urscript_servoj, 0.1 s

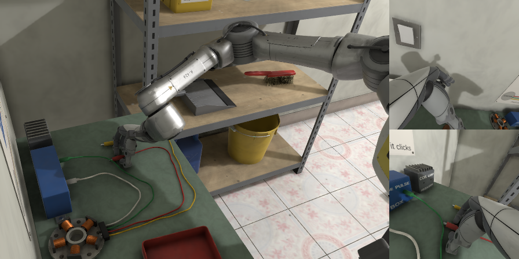R joints 54 61 -64 89 -145 76 -55, 696 -380 3, 34 12 -93, 35 -94 0, 12, tips 16 31 122, 18 70 123, 6 47 80, -11 43 71. L joints 33 52 -4 137 48 -91 99, 607 260 340, 36 -65 -67, -86 -50 3, 104, tips 9 10 133, 25 -112 135, 6 -113 135, -11 -113 131. Torso joints 655. Camera 697 415 768, -20 -75 -63, -98 18 10
servoj([0.9495, 1.0567, -1.1257, 1.5479, -2.5244, 1.3278, -0.9541]) # right
rq_move(225) # right
set_thumb([0.016, 0.031, 0.122]) # right
set_index([0.018, 0.070, 0.123]) # right
set_middle([0.006, 0.047, 0.080]) # right
set_ring([-0.011, 0.043, 0.071]) # right
servoj([0.5748, 0.9025, -0.0719, 2.3869, 0.8346, -1.5816, 1.7344]) # left
rq_move(0) # left
set_thumb([0.009, 0.010, 0.133]) # left
set_index([0.025, -0.112, 0.135]) # left
set_middle([0.006, -0.113, 0.135]) # left
set_ring([-0.011, -0.113, 0.131]) # left
set_torso([0.655])

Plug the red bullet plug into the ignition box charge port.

servoj([0.9473, 1.0556, -1.1266, 1.5462, -2.5257, 1.3254, -0.9528]) # right
rq_move(239) # right
set_thumb([0.017, 0.035, 0.123]) # right
set_index([0.018, 0.067, 0.124]) # right
servoj([0.5760, 0.9024, -0.0727, 2.3863, 0.8345, -1.5820, 1.7346]) # left
